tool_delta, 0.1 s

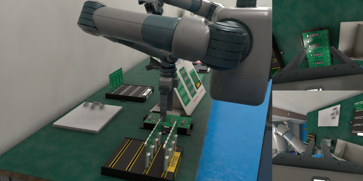R 40 149 1336, -31 71 -64, 31 71 63, 30. L 133 460 1122, 0 100 0, 31 0 95, 116. Base. Camera 516, 0 30 95, 100 -1 0

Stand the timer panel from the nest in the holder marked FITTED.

L500500514501500500512 B500500500
